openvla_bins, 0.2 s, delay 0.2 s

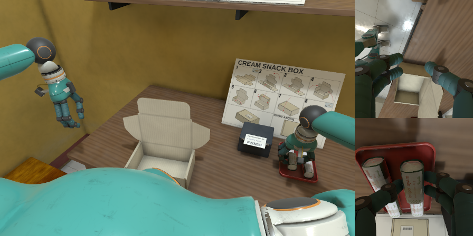R 411 151 826, 12 64 76, -94 -18 30, 27, tips 0 -23 145, 12 21 147, -12 21 146. L -332 5 764, 18 81 56, 11 -58 80, 32, tips 0 25 145, 12 -24 146, -12 -24 146. Base. Camera 676, -4 -80 -59

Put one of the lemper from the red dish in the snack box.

127 113 116 128 128 128 25 128 128 128 128 128 128 128 128 128 128 128 128 128 128 128 66 128 128 128 128 128 128 128 128 128 128 128 128
